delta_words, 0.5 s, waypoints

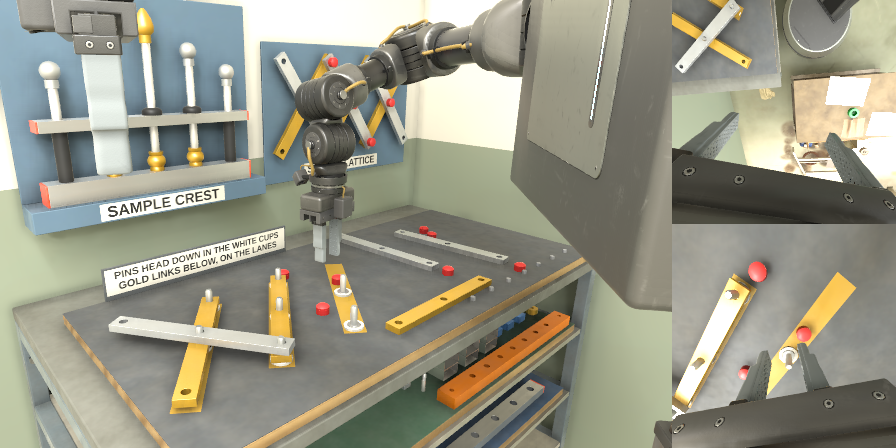R -12 336 893, 0 100 0, 58 1 82, 35. L -168 56 375, 0 100 0, 41 0 -91, 110. Camera 433, 0 30 95, 100 -1 0

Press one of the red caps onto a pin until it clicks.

R right 20 down 5 away 24 cw 2 L left 1 near 1
